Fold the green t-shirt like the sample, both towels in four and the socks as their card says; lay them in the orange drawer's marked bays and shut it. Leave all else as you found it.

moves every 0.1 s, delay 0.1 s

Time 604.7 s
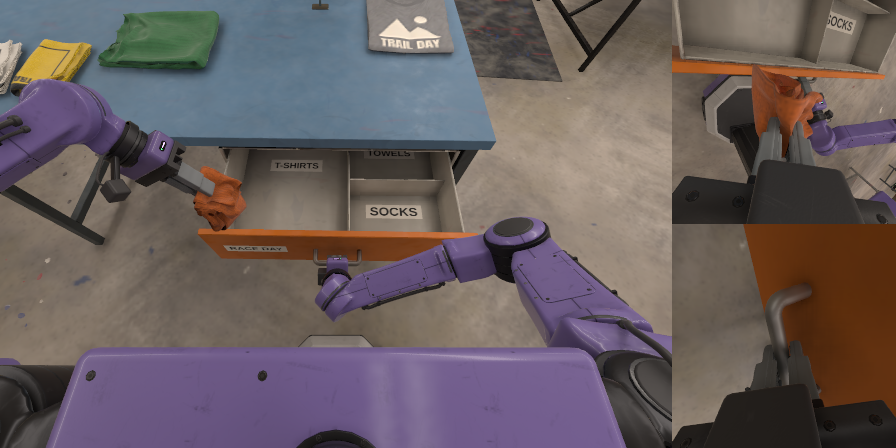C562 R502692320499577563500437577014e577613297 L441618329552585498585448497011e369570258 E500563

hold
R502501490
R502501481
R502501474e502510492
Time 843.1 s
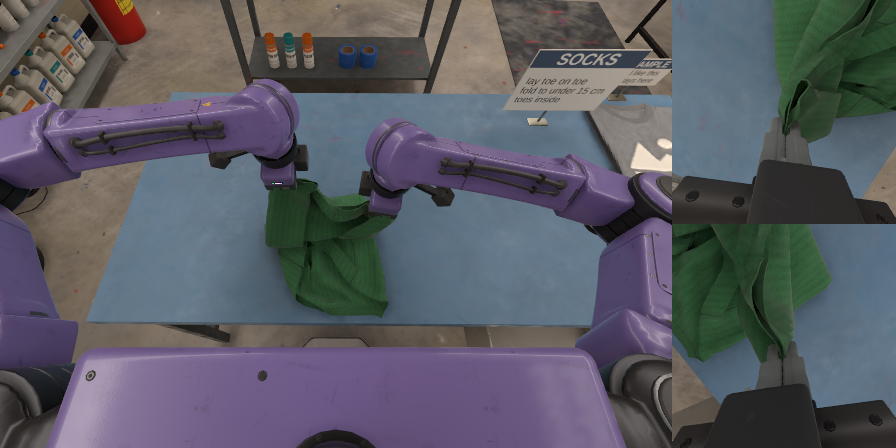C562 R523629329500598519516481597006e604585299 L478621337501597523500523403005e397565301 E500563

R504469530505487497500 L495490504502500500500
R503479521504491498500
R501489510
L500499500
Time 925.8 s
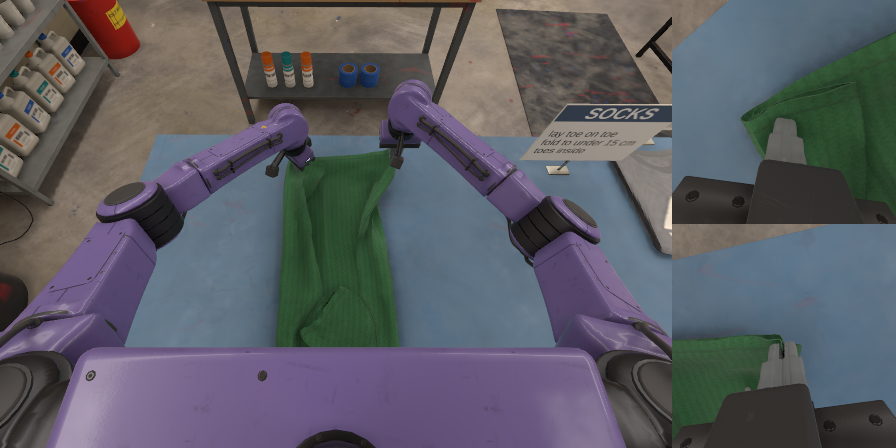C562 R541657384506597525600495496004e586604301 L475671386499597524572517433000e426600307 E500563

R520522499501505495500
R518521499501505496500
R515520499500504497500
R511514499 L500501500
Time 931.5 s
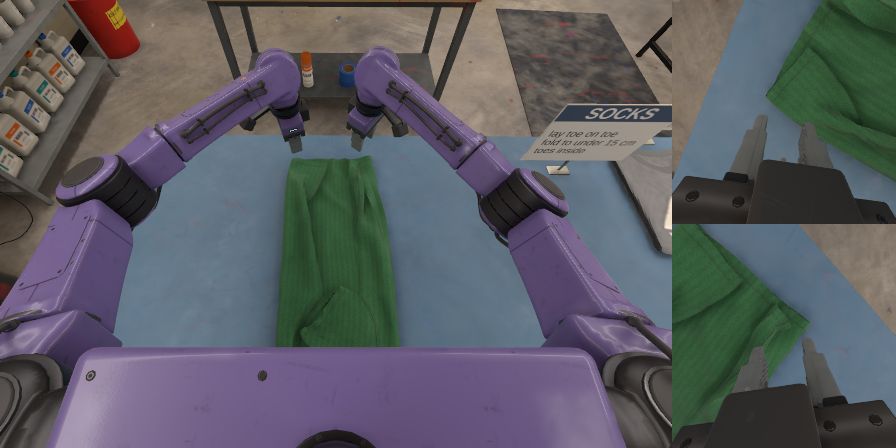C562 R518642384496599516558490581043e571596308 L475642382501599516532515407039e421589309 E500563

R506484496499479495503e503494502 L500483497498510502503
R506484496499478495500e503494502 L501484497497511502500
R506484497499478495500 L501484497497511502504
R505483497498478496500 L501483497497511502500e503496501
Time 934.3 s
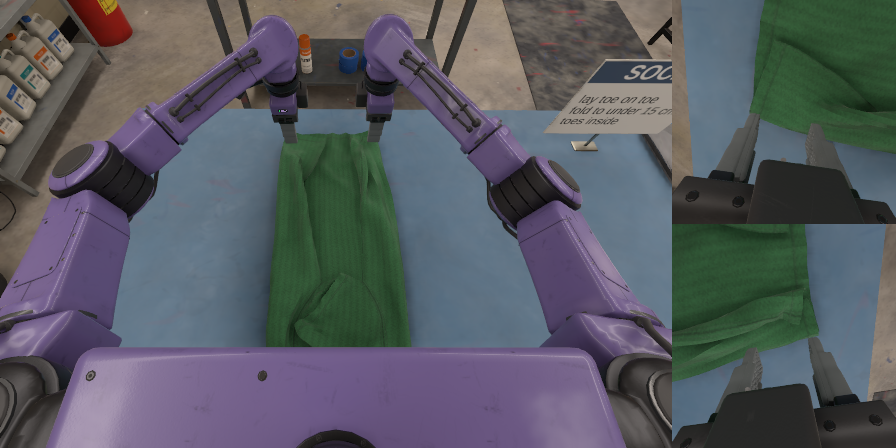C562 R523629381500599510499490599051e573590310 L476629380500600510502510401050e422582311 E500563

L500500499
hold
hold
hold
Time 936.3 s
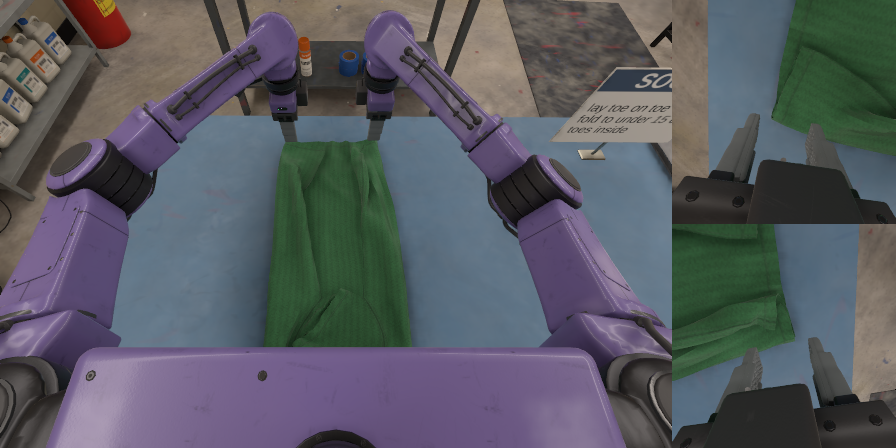C562 R523629381500599510499490599051e573590310 L476629380500599510502510401050e422583311 E500563

R499509503496500500500 L500509502496500500500
R498517505493500500497 L499517503493500500497
R497523507490499500500 L500524505490500500500
R497525508490499500500 L499525507490500499500
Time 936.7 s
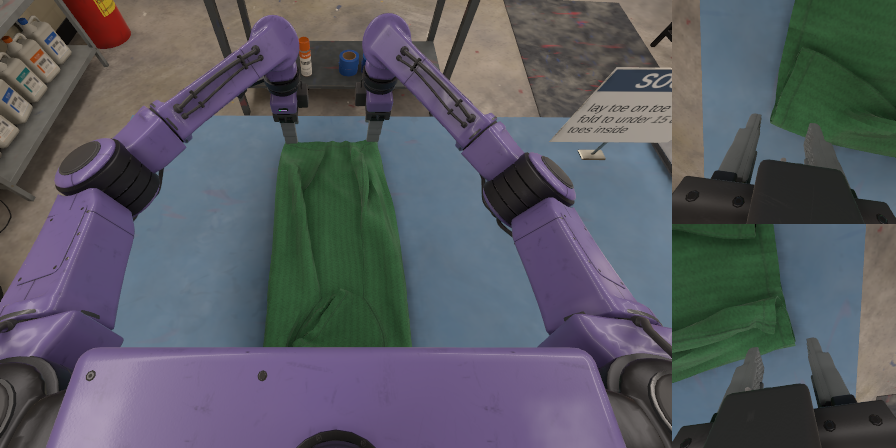C562 R523632382500600505499495600048e570590311 L475632381500600505502505400047e424583312 E500563

R498522505492499500500 L499522505492500499500
R499518501494500500500 L499517501495500500500
R499514500496500500500 L500514499496500500500
R500513500497500499500 L500514499497500500500
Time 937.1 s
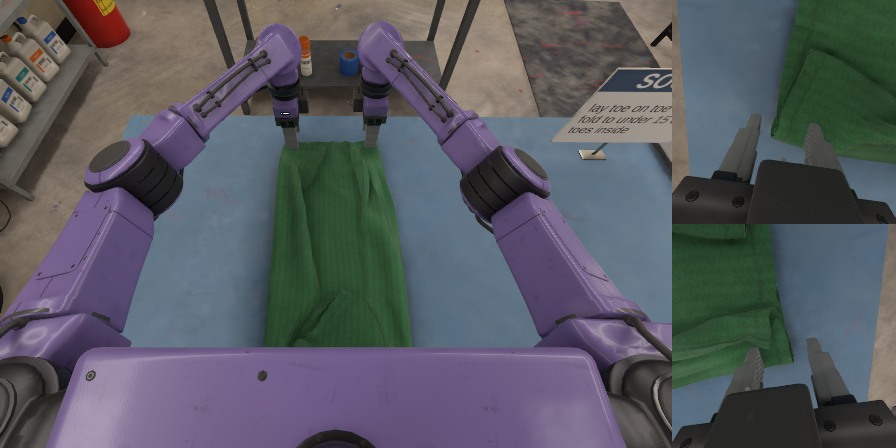C562 R522640383500600494498506600048e561587311 L475640382500600495502495400047e432584312 E500563

R500514501497500499500 L500514500496500500500
R500514500497500500500 L500514500497500500500
L500509500
R500504499
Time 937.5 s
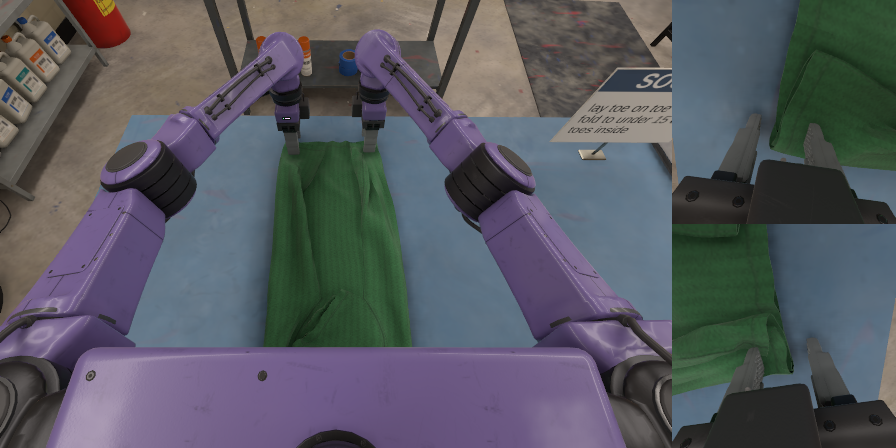C562 R522645383500600490498510599048e555586311 L475645382500600490502490400047e437585312 E500563

hold
R500502500
hold
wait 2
L500501500500500500497
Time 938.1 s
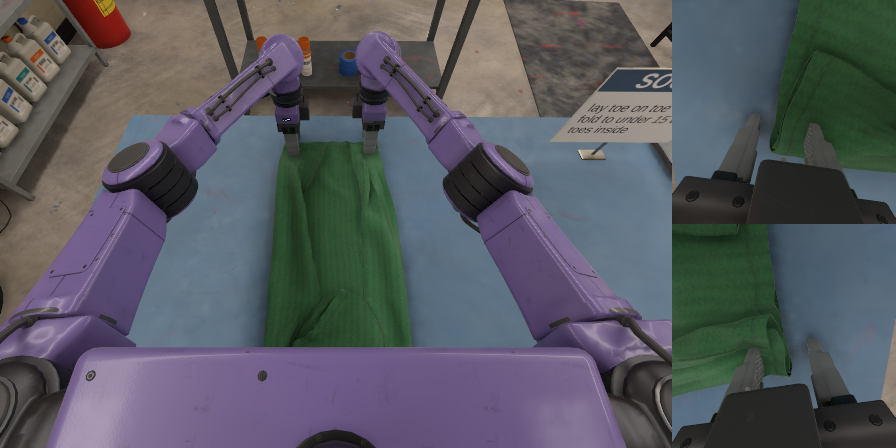C562 R522645384500599490498510599047e554586312 L475645382500600490502490400047e437585313 E500563

R500502499500500500497 L501502499500500500495
R500503499 L501503498
R500503499500500499494 L500503498499500500494
R500503498 L500503497e499505499
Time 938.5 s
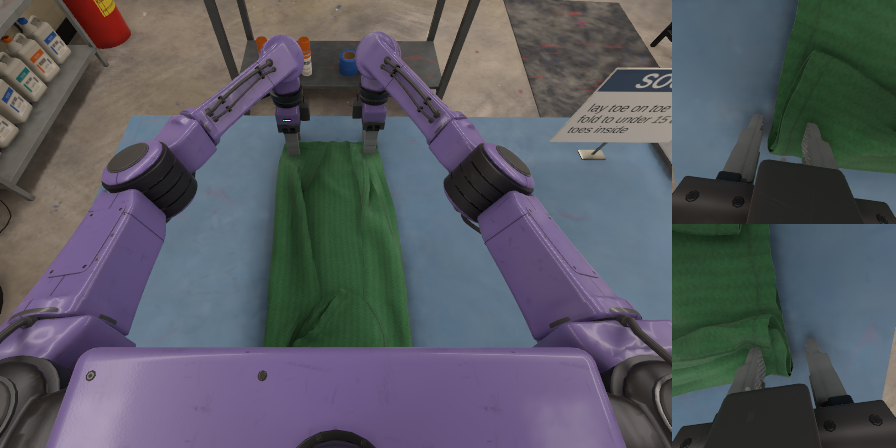C562 R522645383500599490498510599039e554586312 L475645382500600491502491400036e437585313 E500563

R500503497499500500495 L500502497499500500495e498505499
R500503497 L500502496499500500500
R500503497499500500495 L500502496499500500494
R500503496 L500502496
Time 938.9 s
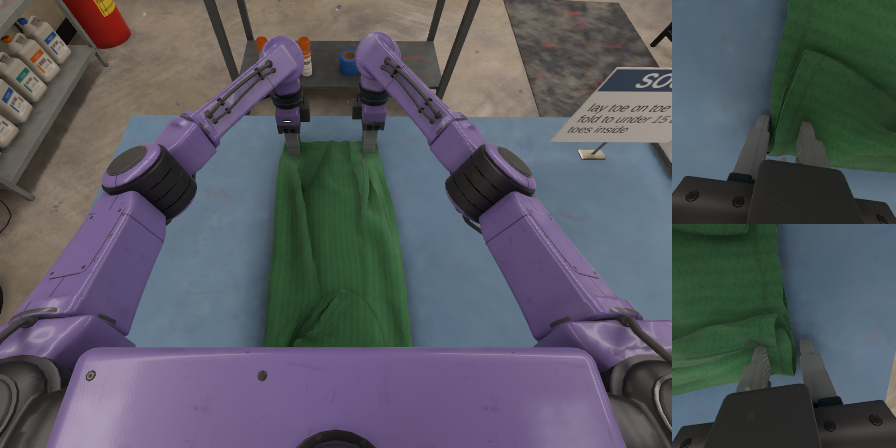C562 R522645382500599489498511599029e555586312 L475645381500599489502489401025e436586313 E500563

R501503496499500499493 L500502497499500500495
R501502496 L500502497
R501502496500500500494e508510498 L500502497500500500495
R501502496 L500501496
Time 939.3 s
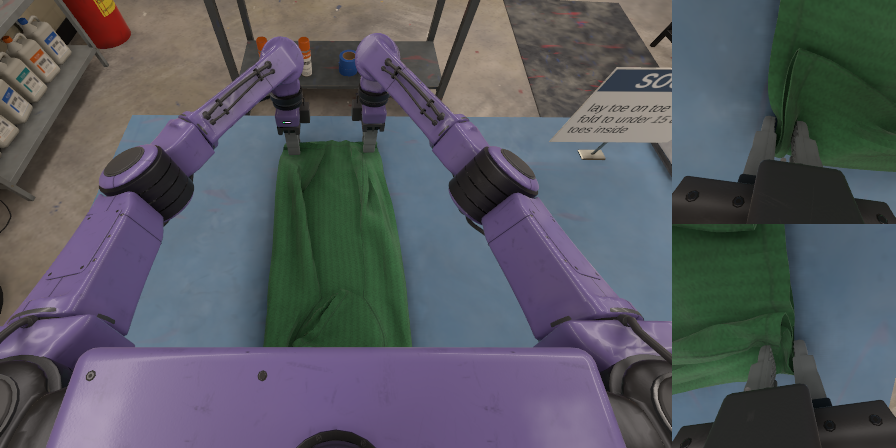C562 R522645381500599488498512599017e557587312 L475645379500599489502488401015e435587313 E500563

R501502496501500500494 L500501496501500500495
R501501496 L500501496
R500501496501501500494 L500501497501500500495
R500500497501500500494 L500499497500500500495
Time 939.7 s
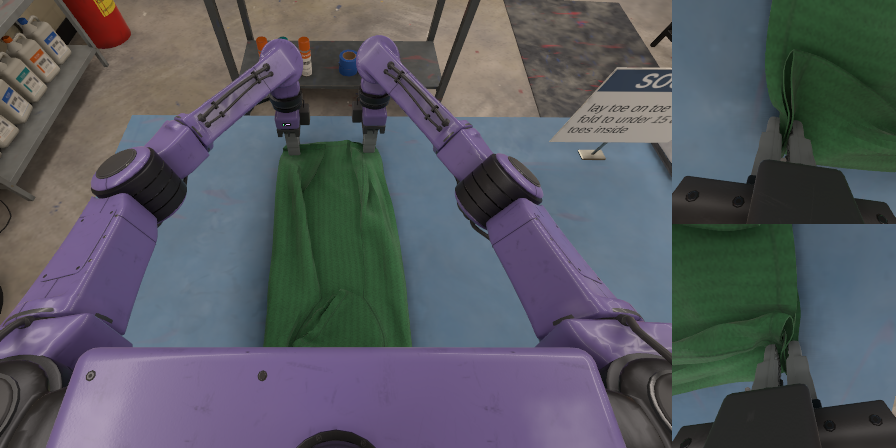C562 R522645380500599489498511599006e560590311 L475645378500599490502490401006e432587312 E500563

R501501497 L499499497
R501501498 L500499498
hold
R501501499499501500490
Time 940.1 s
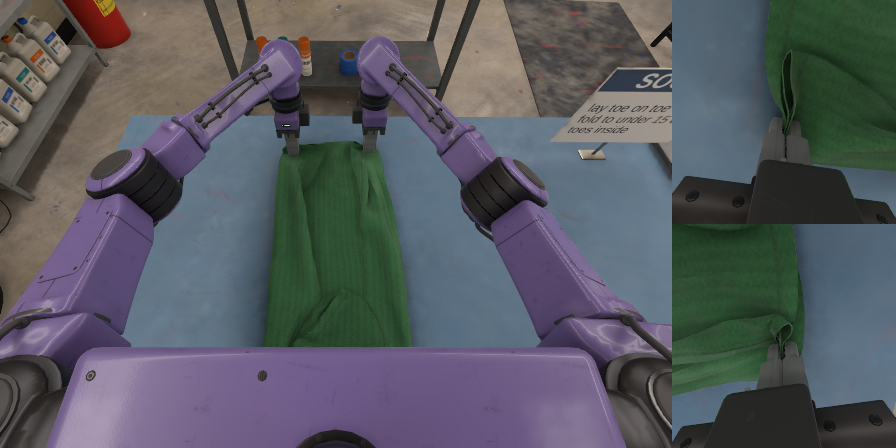C562 R522644379500600490498510600005e562592310 L475645377500599490502490401006e430587312 E500563

R501501501500501500500 L500499501501500500500
R501498507504500500500 L500497507505500500500
R502496513508500500500 L499495513508500500500
R502494518511500500500 L499493518511500500490
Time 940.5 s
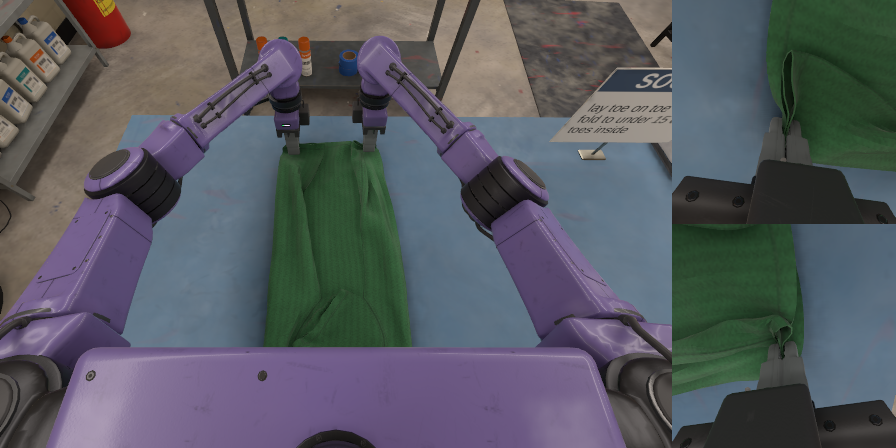C562 R522644380500600492498508600004e562592311 L475644378500600493502493400006e430587312 E500563

R502493520513500500500 L499492519512500501500e495500499
R502492520513500500500 L499491520513500501500
R502491520513500500500 L500491519513500500500
R502491519513500500500 L499491519513500500500
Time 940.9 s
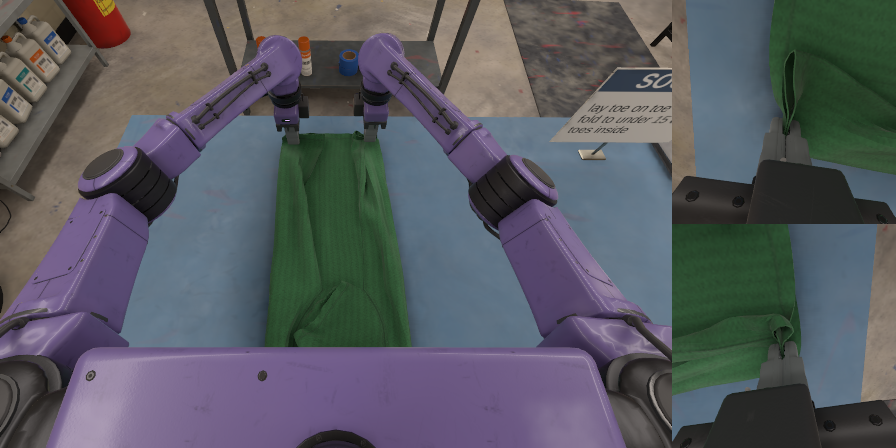C562 R523641386500600507498493600004e565591310 L475641384500600506502506400005e428587311 E500563

R502492518512500500500e507502499 L499492518512500500500
R501494513509500500500e505503499 L499494513509500500500
Re502503499 L500497507
R500499502
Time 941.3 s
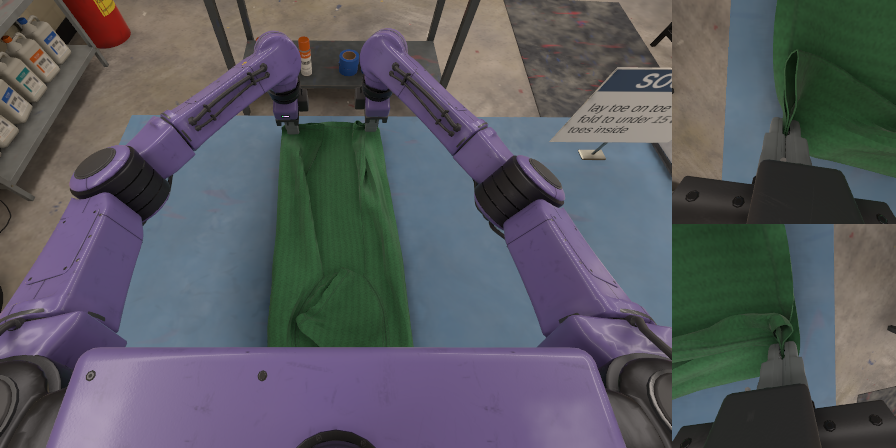C562 R523639392500598519498481598004e568591310 L475639390500598519502519402005e426586311 E500563

hold
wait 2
R501487494499500500500 L500487494499500500500
R501473489497500500500 L500474488497500500500
R502462484496500500500e510490502 L500462484496500500500e492487500
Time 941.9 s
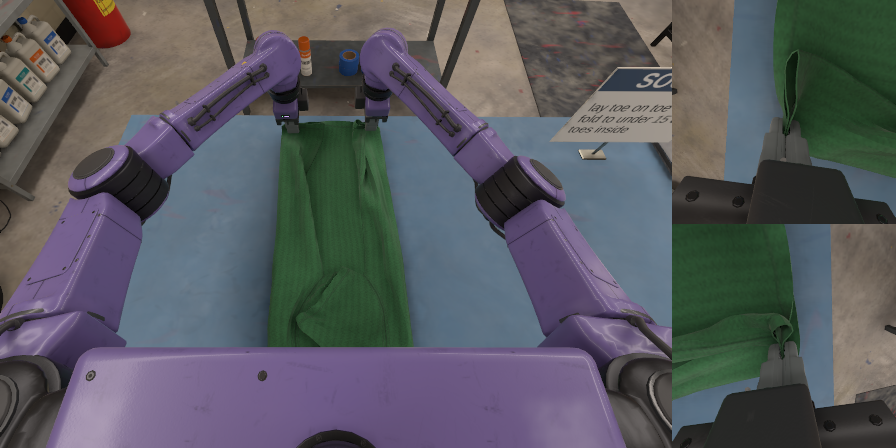C562 R523638392500598520498480598004e568591310 L475638390500598519502519402005e426586311 E500563

R502461481495500500500e508489502 L500461481495500500500
R502464477496500500500e512492501 L501464478496500500500
R502468473496500500500e516493500 L500468474496500500500
R502470470495500500500e517493499 L500470470495500500500
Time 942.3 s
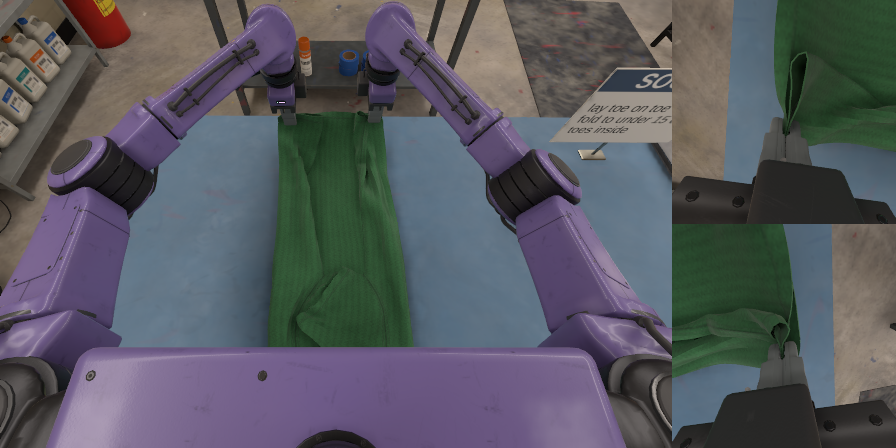C562 R524625386500599515499485599004e572588311 L475625384500599515502515401005e422582311 E500563

R503472470495499500500 L500472470495500500500
R502480478 L501481478
hold
L500498497
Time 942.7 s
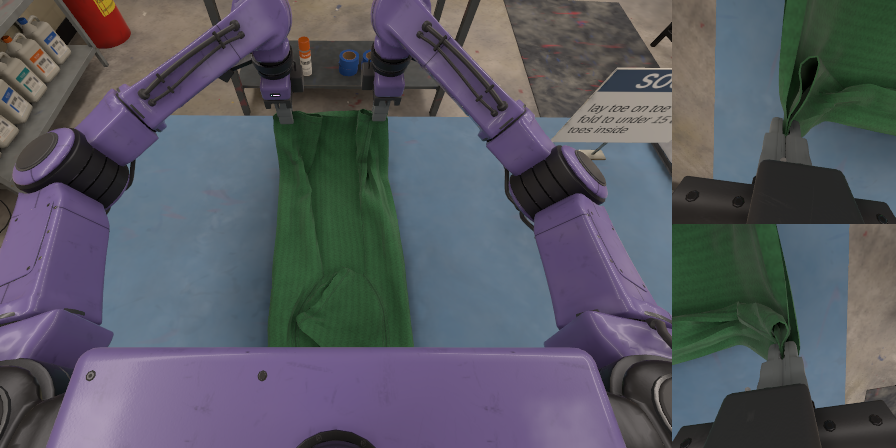C562 R525615376500599511498489599004e579586310 L475616374500599511502511401005e416577310 E500563

hold
hold
hold
hold
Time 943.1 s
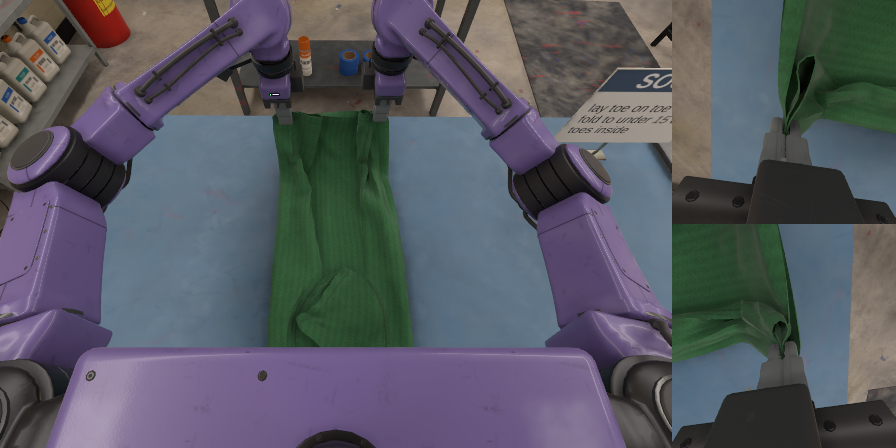C563 R525615375500599510498490599004e579585310 L475615373500600510502510401005e416577310 E500563

R500497500 L500496500
R500491500e499491500 L500491500e501490500
R500482500e499482500 L500482500e501481500
R500473500e499473500 L500474500e501473500
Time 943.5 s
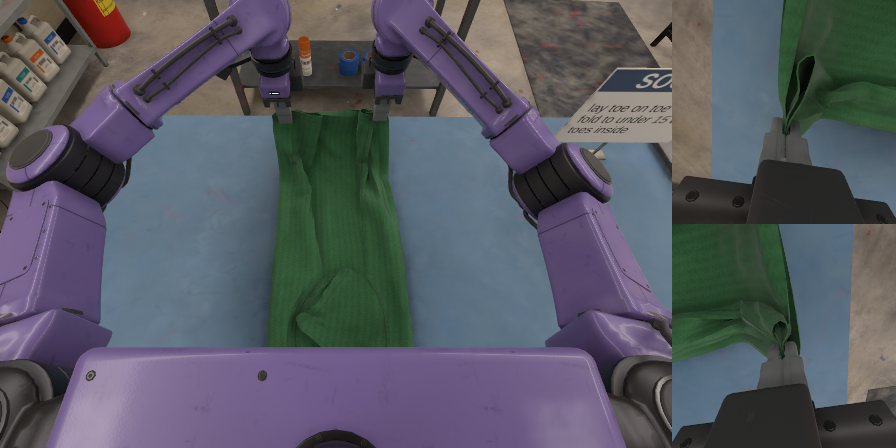C563 R525615375500599510498490599004e579585310 L475614373500600510502510401005e416576310 E500563

R500467499e499468501 L500467499e501469501
R500465499e500466501 L500464499e501467501
R500467500e500468501 L500467500e501469501
R500471500e499471501 L500471500e501471500
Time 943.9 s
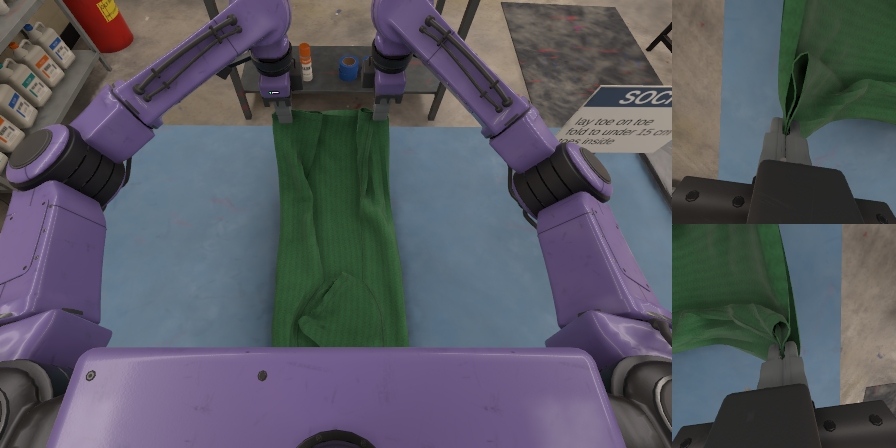C562 R525614375500599510498490599004e579584310 L475614374500599510502510401005e416576310 E500563

R500472500e499472500 L500473500e501472500
R500473500e499472500 L500472500e501472500
R500474500e500473500 L500474500e500473500
R500479499e499477499 L500479500e500476500
